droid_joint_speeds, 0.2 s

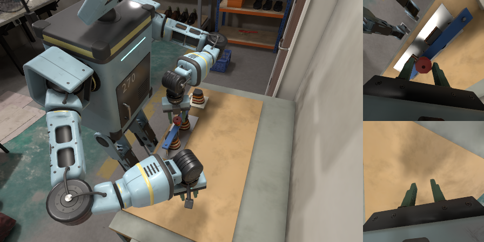R joints 73 54 -80 106 -109 82 107, 419 -284 75, 0 0 -100, -82 -57 0, 35. L joints 85 13 -94 122 74 -92 46, 261 0 135, 0 0 -100, 89 45 0, 46. Torso joints 508. Base. Camera 546 -603 840, -27 62 -73, 93 37 -4

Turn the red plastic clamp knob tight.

[0.00, 0.00, 0.00, 0.00, 0.00, 0.00, 0.00, 0.68, -0.25, 0.03, 0.21, 0.02, -0.14, -0.22, 2.15, 0.58, 0.000, 0.000, 0.000, 0.00]
